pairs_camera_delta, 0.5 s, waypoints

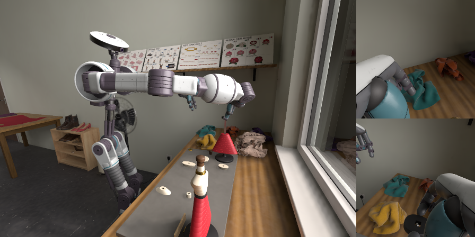R 309 -4 1060, -30 82 48, 38 -36 85, 21, tips 26 29 133, 25 86 136, 9 55 79. L 131 -91 1374, 40 91 9, -37 24 -89, 43, tips 22 -14 153, 22 -101 155, 9 -54 93. Base. Camera 1378, -4 -97 -25

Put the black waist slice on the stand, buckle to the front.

R: position x=+1 y=+48 z=+12 rotation rx=-0.3 ry=+0.0 rz=+0.0 grip=-15 thumb thumb_x=-1 thumb_y=+2 thumb_z=-1 index index_x=+0 index_y=-5 index_z=-2 middle middle_x=+0 middle_y=+1 middle_z=+0 | L: position x=+0 y=+1 z=-1 rotation rx=+0.0 ry=-0.4 rz=-0.2 grip=-1 thumb thumb_x=+0 thumb_y=+0 thumb_z=+0 index index_x=+0 index_y=+0 index_z=+0 middle middle_x=+0 middle_y=+0 middle_z=+0 | base forward=+0 left=+0 turn_left=+0.0
